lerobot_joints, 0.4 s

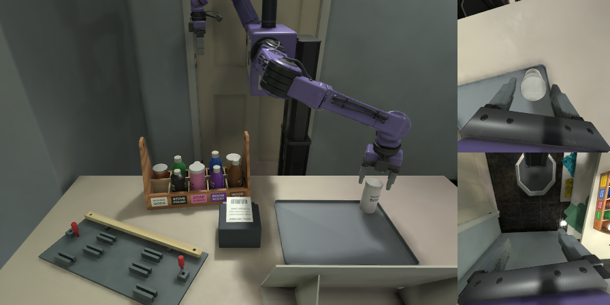R joints 156 25 60 115 -7 -91 86, 345 -48 421, 0 0 -100, -13 99 0, 94. L joints 114 83 -93 96 102 -77 -89, -249 548 116, -6 -13 -99, -90 44 0, 69. Torso joints 824. Base. Camera 206 1292 640, 1 -87 -49, -100 -1 -1
{"right_j1.pos": 155.8, "right_j2.pos": 24.9, "right_j3.pos": 60.1, "right_j4.pos": 114.8, "right_j5.pos": -7.3, "right_j6.pos": -91.2, "right_j7.pos": 85.5, "right_grip.pos": 100, "left_j1.pos": 114.1, "left_j2.pos": 82.9, "left_j3.pos": -92.9, "left_j4.pos": 95.6, "left_j5.pos": 102.3, "left_j6.pos": -77.4, "left_j7.pos": -89.1, "left_grip.pos": 73, "t1.pos": 824.1, "forward.pos": 0.0, "left.pos": 0.0, "turn_left.pos": 0.0}

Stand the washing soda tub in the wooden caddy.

{"right_j1.pos": 155.8, "right_j2.pos": 25.0, "right_j3.pos": 60.1, "right_j4.pos": 114.9, "right_j5.pos": -7.3, "right_j6.pos": -91.2, "right_j7.pos": 85.5, "right_grip.pos": 100, "left_j1.pos": 115.0, "left_j2.pos": 84.3, "left_j3.pos": -90.8, "left_j4.pos": 94.3, "left_j5.pos": 101.1, "left_j6.pos": -73.7, "left_j7.pos": -89.9, "left_grip.pos": 73, "t1.pos": 824.1, "forward.pos": 0.0, "left.pos": 0.0, "turn_left.pos": 0.0}
